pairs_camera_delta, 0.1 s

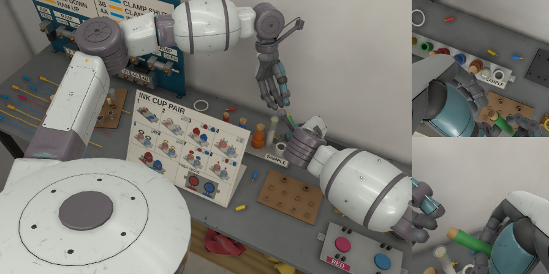R 276 -16 1067, -26 8 96, 89 -37 27, 7, tips 25 38 133, 27 74 136, 8 56 78. L 232 -110 1044, 37 93 2, 30 -10 -95, 27, tips 22 -34 154, 34 -82 154, 9 -82 154. Base. Camera 1059, 1 -61 -80

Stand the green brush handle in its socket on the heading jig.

R: position x=+0 y=+0 z=+0 grip=-7 thumb thumb_x=+1 thumb_y=+5 thumb_z=-1 index index_x=+0 index_y=-4 index_z=-3 middle middle_x=+0 middle_y=+0 middle_z=+0 | L: position x=+5 y=+6 z=+7 rotation rx=-2.3 ry=+0.8 rz=-0.6 thumb thumb_x=+0 thumb_y=+0 thumb_z=+0 index index_x=+0 index_y=+0 index_z=+0 middle middle_x=+1 middle_y=+0 middle_z=+0
